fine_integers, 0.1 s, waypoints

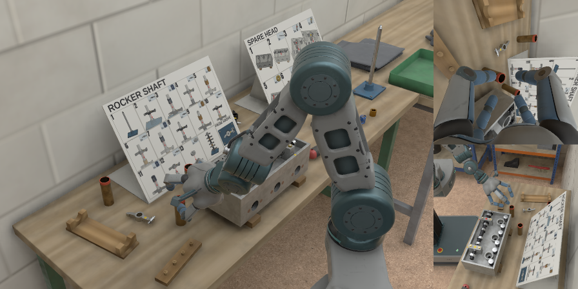R 535 -200 131, 68 -29 -67, 17 -84 52, 60, tips 0 -40 157, 40 0 158, 0 40 158, -39 0 157. Base. Camera 34 570 908, 39 -72 -57, -89 -46 -1
53500,-19997,13072,24760,4865,9224,6034,0,-3956,15668,3965,0,15752,0,3978,15755,-3869,0,15724,0,0,0

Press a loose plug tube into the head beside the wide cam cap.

53420,-20088,13078,24771,4861,9191,6204,0,-4040,15675,4045,0,15792,0,4065,15795,-4002,0,15767,2,-2,9
